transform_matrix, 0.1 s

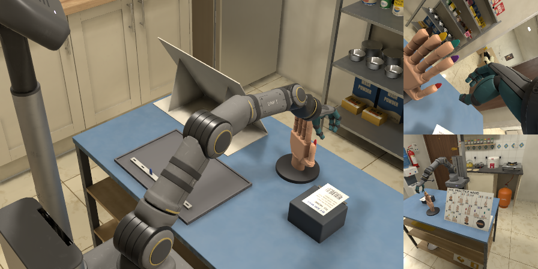R 710 25 215, 20 -19 -96, 97 -8 22, 29, tips 13 19 105, 20 60 105, 5 60 105. Base. Camera -349 -677 1111, 52 61 -59, 76 -65 0
matrix: 0.117 0.972 0.203 0.710 0.978 -0.077 -0.194 0.025 -0.173 0.221 -0.960 0.215; gripper: 0.029; thumb: 0.013 0.019 0.105; index: 0.020 0.060 0.105; middle: 0.005 0.060 0.105
base: 0.000 0.000 0.000

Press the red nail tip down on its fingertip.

matrix: 0.212 0.971 0.108 0.708 0.973 -0.200 -0.113 0.040 -0.088 0.129 -0.988 0.204; thumb: 0.013 0.019 0.104; index: 0.020 0.059 0.105
